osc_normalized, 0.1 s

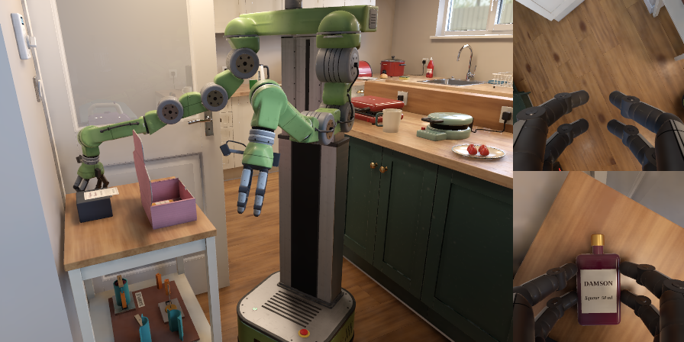R 533 -632 821, 1 -26 -97, -100 -5 0, 45, tips 18 -30 146, 18 31 146, -18 31 146, -18 -31 146. L 620 258 1026, 37 5 -93, -77 -54 -34, 21, tips 19 19 146, 18 -19 147, -18 -19 147, -18 19 147. Base. Camera 1241 771 1394, -74 -59 -33, -61 79 -3

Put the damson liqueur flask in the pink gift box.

[0.000, 0.000, 0.000, 0.000, 0.000, 0.000, 0.61, 0.000, 0.000, 0.000, 0.000, 0.000, 0.000, 0.000, 0.000, 0.000, 0.000, 0.000, 0.000, 0.000, 0.000, 0.000, 0.000, 0.000, 0.000, 0.65, 0.000, 0.000, 0.000, 0.000, 0.000, 0.000, 0.000, 0.000, 0.000, 0.000, 0.000, 0.000, 0.000, 0.000, 0.000]
